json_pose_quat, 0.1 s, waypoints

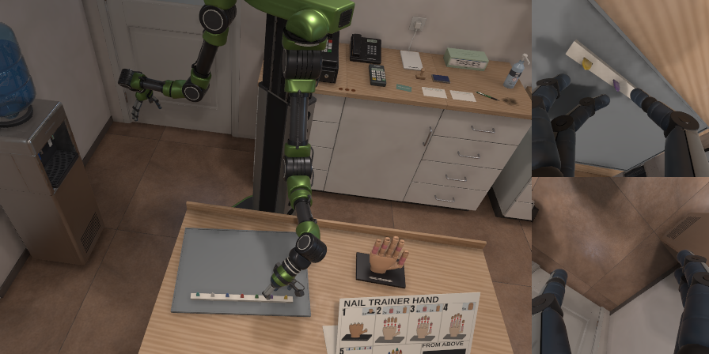R 248 -611 864, 0 0 -100, 100 0 0, 126, tips 0 -75 146, 12 74 147, -12 74 147. L 506 580 924, 15 -14 -98, 98 -8 16, 46, tips 0 21 146, 12 -66 147, -12 -20 147. Base. Camera 1063 1015 2182, -52 -48 -71, -72 69 6
{"right": {"position": [0.248, -0.611, 0.864], "rotation": [0.001, -0.707, -0.707, 0.000], "gripper": 0.126, "thumb": [0.000, -0.075, 0.146], "index": [0.012, 0.074, 0.147], "middle": [-0.012, 0.074, 0.147]}, "left": {"position": [0.506, 0.580, 0.924], "rotation": [0.104, 0.737, 0.668, 0.007], "gripper": 0.046, "thumb": [0.000, 0.021, 0.146], "index": [0.012, -0.066, 0.147], "middle": [-0.012, -0.020, 0.147]}, "base": [0.000, 0.000, 0.000]}

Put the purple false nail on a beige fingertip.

{"left": {"position": [0.506, 0.580, 0.907], "rotation": [0.103, 0.732, 0.673, 0.007], "index": [0.012, -0.066, 0.146], "middle": [-0.012, -0.019, 0.146]}}
